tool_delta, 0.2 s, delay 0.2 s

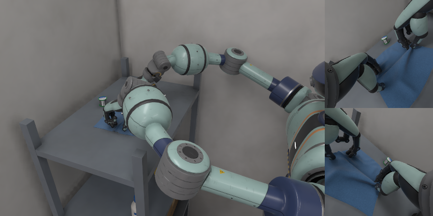R -109 517 864, -2 100 -2, -99 -1 15, 0, tips 17 44 121, 24 56 125, 6 54 124, -10 43 56. L -155 516 720, -1 100 3, 85 3 -53, 33, tips 15 -24 124, 23 -72 125, 7 -72 125, -10 -40 66. Camera 911, 0 52 85, 100 0 0

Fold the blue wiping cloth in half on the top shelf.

R499501507501500500500t502519491i497488495m499491495r500500500 L499499505500500500514t501512500i500497500m500496500r500500500
